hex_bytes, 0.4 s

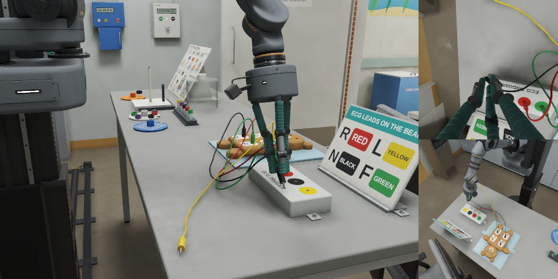R 144 275 699, 11 96 -24, -90 20 39, 15. Base. Camera 1232, 0 30 95, 100 0 0

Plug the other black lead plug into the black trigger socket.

6EE74674361051391FFFF800800800
